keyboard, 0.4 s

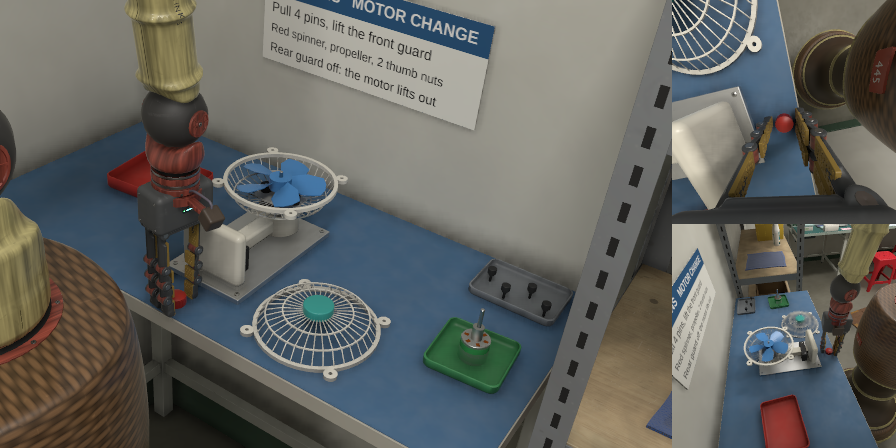R -161 742 944, 0 100 -1, -69 -1 -72, 37. Base. Camera 1565, 5 54 84, 100 -9 0

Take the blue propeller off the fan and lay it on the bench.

> r25
